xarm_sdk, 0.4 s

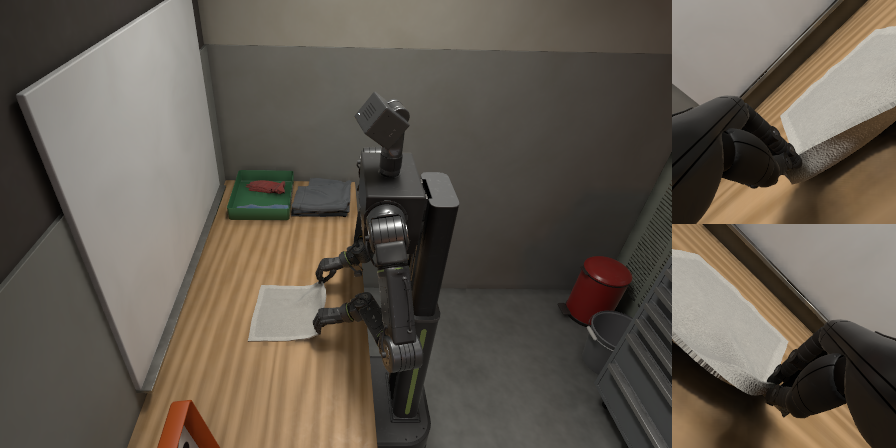R 253 -105 55, 37 3 -93, 93 7 37, 0, tips 13 30 105, 18 43 106, 4 41 106, -11 38 103, -23 40 92. L 256 123 56, 37 -3 -93, -93 6 -37, 0, tips 11 -42 102, 18 -37 104, 2 -41 106, -11 -38 102, -23 -40 92. Base. Camera 238 1165 1254, -2 -81 -59, -100 1 2
right.set_servo_cartesian([253.3, -104.6, 55.3, 158.3, 0.0, 94.3])
right.set_gripper_position(0)
right.move_thumb(12.6, 30.2, 104.7)
right.move_index(17.9, 42.8, 105.7)
right.move_middle(3.6, 40.7, 106.0)
right.move_ring(-10.9, 38.5, 102.7)
right.move_little(-22.8, 39.8, 91.8)
left.set_servo_cartesian([255.6, 123.2, 55.8, -158.1, -0.4, -93.8])
left.set_gripper_position(0)
left.move_thumb(11.3, -41.6, 101.7)
left.move_index(17.8, -37.2, 103.7)
left.move_middle(2.3, -41.5, 106.0)
left.move_ring(-10.6, -38.3, 102.4)
left.move_little(-23.2, -39.8, 91.9)
base.move(0.0, 0.0, 0.0)

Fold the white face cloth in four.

right.set_servo_cartesian([290.1, -108.0, 91.3, 169.0, -0.1, 95.8])
right.move_thumb(18.6, 70.2, 79.4)
right.move_index(14.9, 19.3, 92.9)
right.move_middle(4.5, 27.8, 98.7)
right.move_ring(-10.8, 39.1, 102.5)
left.set_servo_cartesian([298.3, 124.9, 92.1, -168.7, -0.3, -95.3])
left.move_thumb(18.1, -71.1, 81.1)
left.move_index(14.4, -17.6, 91.3)
left.move_middle(4.8, -28.5, 98.6)
left.move_little(-23.6, -40.3, 91.8)
